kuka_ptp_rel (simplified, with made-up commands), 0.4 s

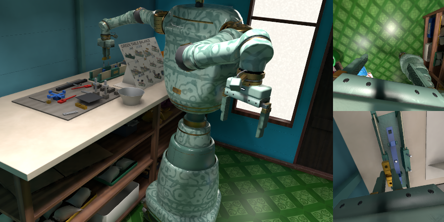R joints 89 108 -112 51 -94 83 -108, 92 -800 129, -2 0 -100, -38 92 1, 17. L joints 88 2 71 88 47 139 39, 410 554 270, 0 0 -100, 0 -100 0, 110. Torso joints 350. Base. Camera 1045 972 603, -60 -70 -39, -77 63 7

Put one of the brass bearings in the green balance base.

R: PTP_REL {A1 0.55, A2 -0.40, A3 -1.03, A4 -1.14, A5 0.93, A6 -0.19, A7 -0.85}
R: GRIP(0.0)
L: PTP_REL {A1 0.01, A2 -0.05, A3 -0.01, A4 0.05, A5 -0.03, A6 0.00, A7 -0.01}
